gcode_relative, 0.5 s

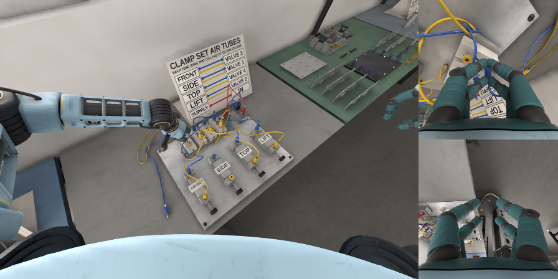R 442 -546 287, -8 12 -99, -83 -56 0, 25, tips 19 -20 131, 19 21 131, -19 20 131, -19 -21 131. L 492 130 105, 33 -7 -94, 31 95 4, 0, tips 19 4 132, 19 -8 133, -19 -7 131, -19 6 131. Base. Head 2 57. Camera 121 0 656, 54 2 -84, 3 -100 0

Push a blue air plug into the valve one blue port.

T1 G91 G1 X0.9 Y0.0 Z-0.4 A0.0 B0.0 C0.0 S24.6
T2 G91 G1 X0.1 Y0.2 Z7.1
T2 M100 (thumb) 0.0 2.3 -0.4
T2 M100 (index) 0.0 -3.3 0.7
T2 M100 (middle) 0.0 -3.0 -0.1
T2 M100 (ring) 0.0 2.4 0.1
